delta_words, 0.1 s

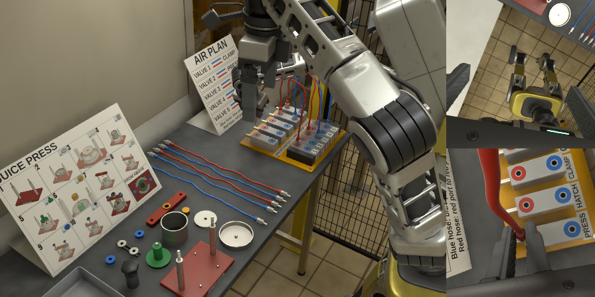R 117 823 1299, 28 87 41, 80 2 -60, 12. L 64 389 667, 0 100 0, 35 0 93, 110. Base. Camera 952, 0 60 80, 100 0 0

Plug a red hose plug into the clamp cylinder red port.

R right 31 down 6 away 35 tipaway 4 ccw 1 tipright 3 close 12 L right 0 B500500500
